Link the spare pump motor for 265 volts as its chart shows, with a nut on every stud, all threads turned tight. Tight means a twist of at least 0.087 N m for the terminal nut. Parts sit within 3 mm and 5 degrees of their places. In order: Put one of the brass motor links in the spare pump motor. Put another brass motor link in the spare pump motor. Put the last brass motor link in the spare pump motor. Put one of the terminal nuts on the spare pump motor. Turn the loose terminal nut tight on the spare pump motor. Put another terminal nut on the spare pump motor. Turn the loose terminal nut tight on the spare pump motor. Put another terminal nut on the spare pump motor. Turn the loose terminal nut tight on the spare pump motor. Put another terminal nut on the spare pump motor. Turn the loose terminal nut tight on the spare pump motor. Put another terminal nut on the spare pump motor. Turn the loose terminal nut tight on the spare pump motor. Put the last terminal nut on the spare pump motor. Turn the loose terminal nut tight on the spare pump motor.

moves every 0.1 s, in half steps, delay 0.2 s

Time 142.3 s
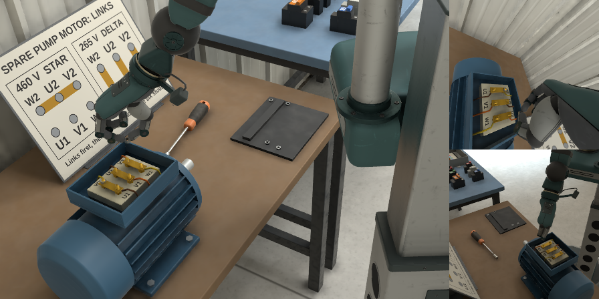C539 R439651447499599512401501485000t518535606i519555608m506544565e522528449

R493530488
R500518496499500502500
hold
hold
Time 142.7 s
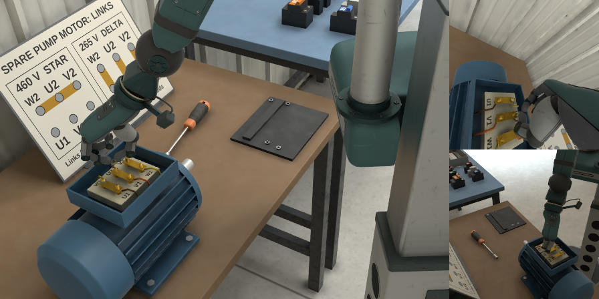C539 R434658442498599512402501482000t518534606i519555608m506544565e516534446

Rt501503499i500496497m500501499
hold
R501502498
R501506498498502499500
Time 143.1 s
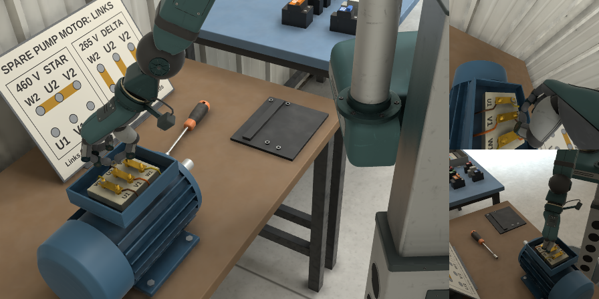C539 R434658442498599512402500482000t518534607i519555608m506544565e516535446

R501508498
R500506500
R500506500
R502506501
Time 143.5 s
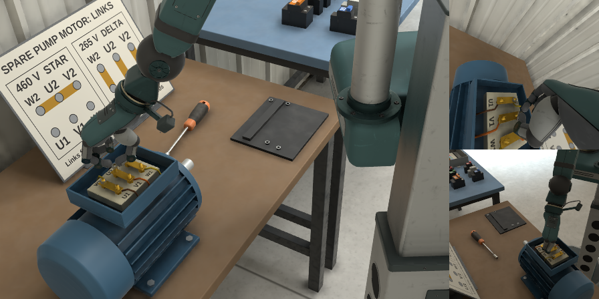C539 R434660442498599511402500483001t518534607i519554607m506545564e515535446

R502506501
R500506500
hold
hold
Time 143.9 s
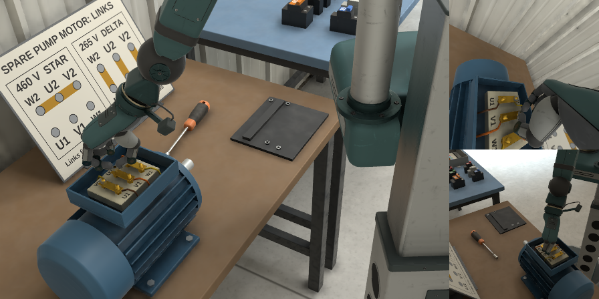C539 R434661442498599511402500483001t518534607i519554607m506545564e514536446

R502500501493510501500
R502500501487520500500
R502500501483522498500
R504500502483524498500
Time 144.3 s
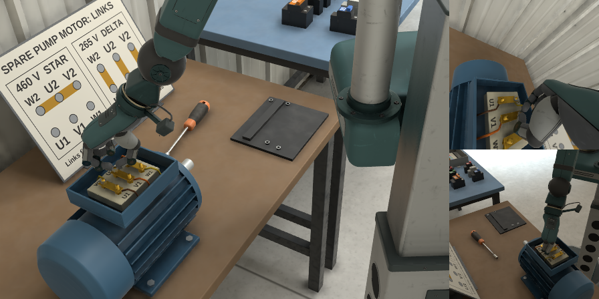C539 R434661442499600508401500488001t518534607i519554607m506545564e514537446

R503502504484524501500t500504498
R499500502486520502500i500499500
R499500502491512500500t500501499i500502501m500500502
Rt500498501i499507502m500499505
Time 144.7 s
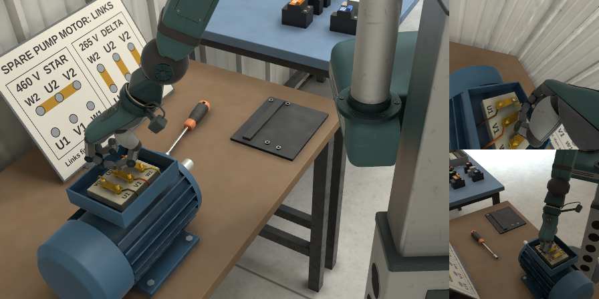C539 R435661442499600495400499505000t518536606i519551606m506545564e514537447

Rt500496502i498511502m500499508
R499500502500500500500t500495502m500499504
Rt500497500i499506501m500500502
Ri500502500m500500502
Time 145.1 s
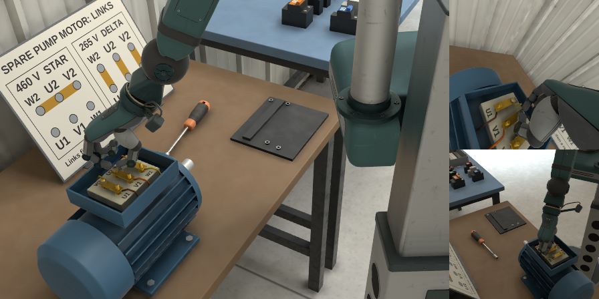C539 R434661442499600493400500509003t518533607i518559608m506544570e514537447

Rm500500503
hold
R504502497500500504500m500500502
R504504496500500509500
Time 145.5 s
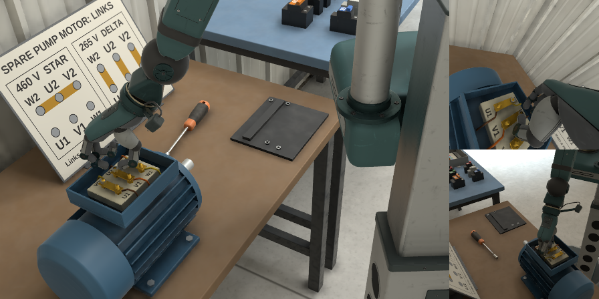C539 R434661442499600493400500509007t518532607i518563608m506543573e514537447

R504502497499500506500
hold
hold
Rt500505500i500495500
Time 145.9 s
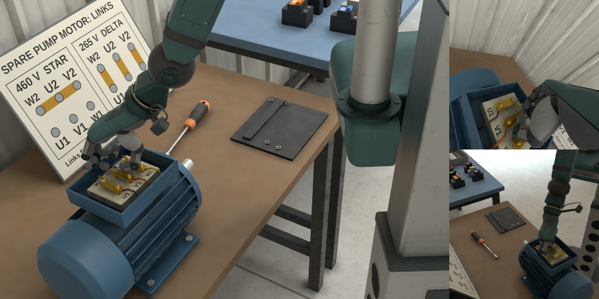C539 R435662441495600492400496509007t518531607i518563608m506543574e514537447

hold
Ri500495500
Ri501495500
Rt500497500i501495500
Rt500497499i500499499
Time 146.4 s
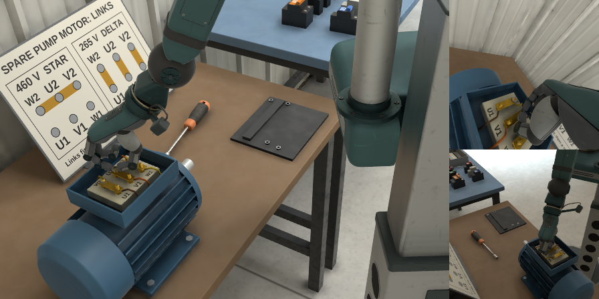C539 R435662441495600492400496509000t518536607i518558608m506543574e514537447

Rt500500498i500498498m500500499
Rt500502498i500497497m500500497
Rt501503499i501496498
Rm500500497
Rt501502499m500500497
Rm500500497
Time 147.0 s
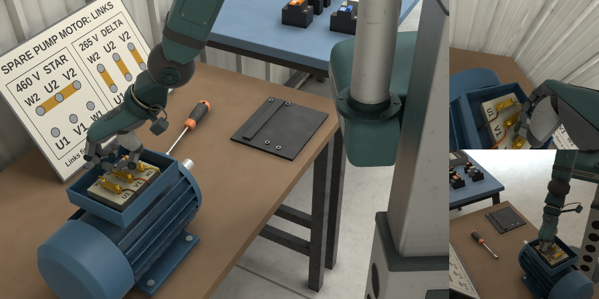C539 R435662441495600492400496509000t518535605i519557608m506543571e514537447

Rt500502499m500500497
Rt500502500m500500497
Rm500500497
hold
Rm500501498
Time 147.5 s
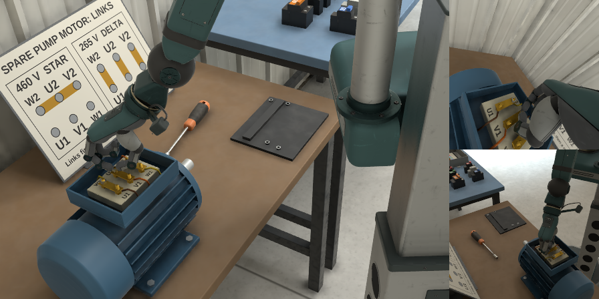C539 R435662441495600492400496509000t518536605i519557608m506544567e514537447

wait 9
Rt500501499i500499499m500500501
Rt500498500i500504500m500500502
Rt499497500i501505500m500500503
Rt496498500i504504500m500500503
Rt493500500i507500500m500500503
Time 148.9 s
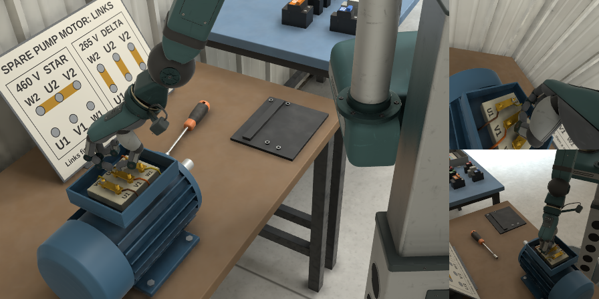C539 R435662441495600492400496509000t518536605i519557608m506545565e514537447

Rt491501500i508497500
Rt494502500i506496500m500500502
Rt498503500i501495500
Rt502506499i497494499
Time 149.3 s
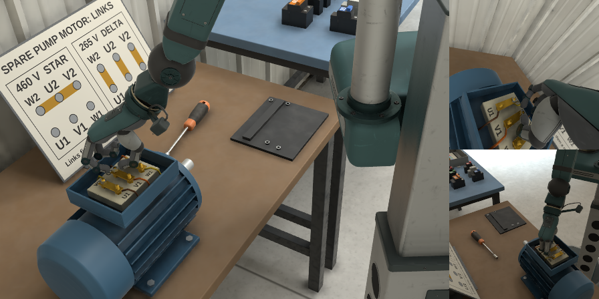C539 R435662441495600492400496509003t512534605i525560608m506544569e514537447

Rt505507499i496493498m500500501
Rt505505499i497495498
Ri497496498
Rt504503498i497497498m500500501
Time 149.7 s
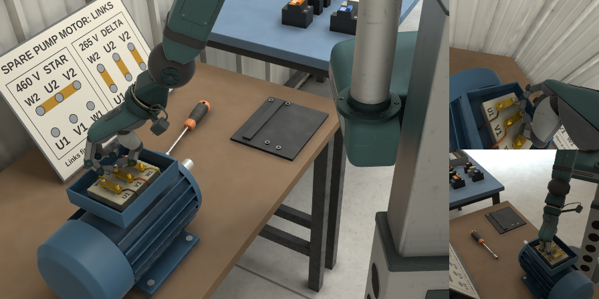C539 R435662441495600493400496509000t510538605i526555608m506544570e514537447

Rt504503498i496497498
Rt505503498
Rt506504497i497496497
Ri497496497
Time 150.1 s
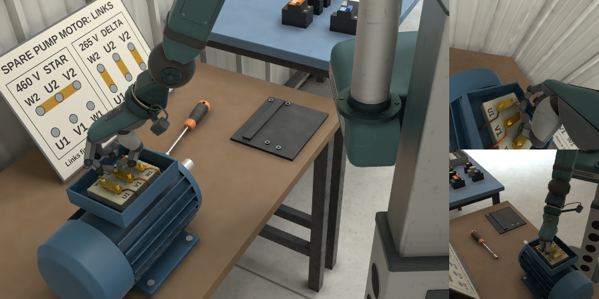C539 R435662441495600493400496509000t512537606i524555609m506544571e514537447

Rt504505497
Rt503505498
Rt501499500i499501500
Rt502498499i499504499
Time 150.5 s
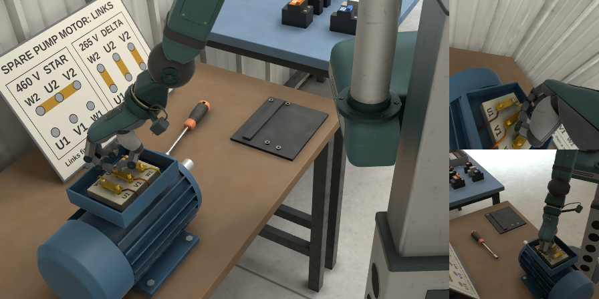C539 R435662441495600493400496509000t517536606i519557609m506544571e514537447

Rt501497499i499505499
Rt498497500i502504500
Rt494499500i506501500
R500500500t491501500i509497500
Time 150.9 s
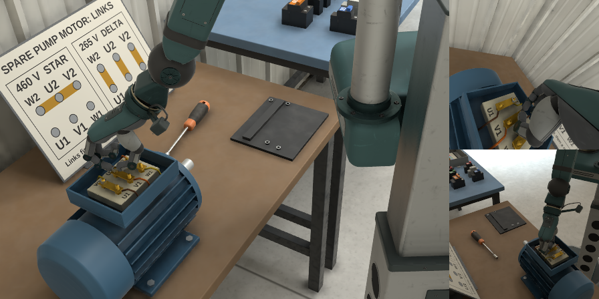C539 R435662441495600493400496509002t519535605i518560608m506544571e514537447

Rt491502500i508496500
Rt495503500i504495500
Rt500505500i499494499
Rt504507499i496493498
